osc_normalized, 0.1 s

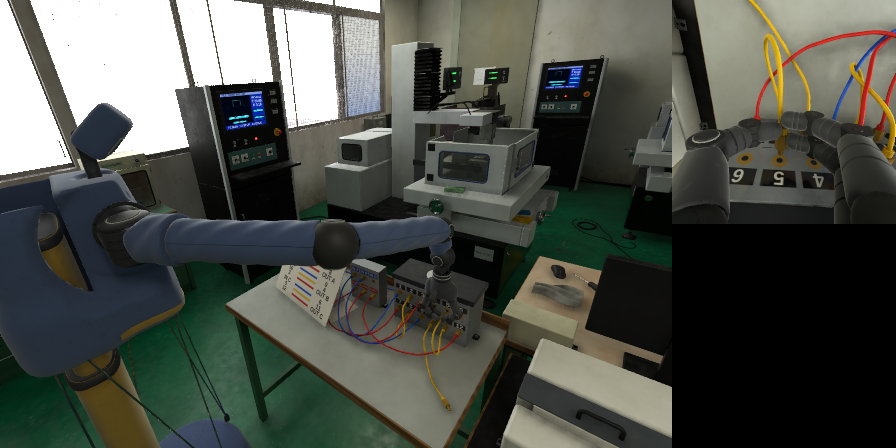R 845 -729 985, 6 1 -100, -14 99 0, 1, tips 0 -14 160, 15 5 159, -15 13 162. Base. Camera -9 -1223 1787, 58 71 -40, 75 -66 -7

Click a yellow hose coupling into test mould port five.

[0.015, -0.002, -0.003, -0.001, -0.005, 0.011, 1.00, 0.000, 0.000, 0.000, 0.000, 0.000, 0.000, 0.000, 0.000, 0.000, 0.000, 0.000, 0.000]
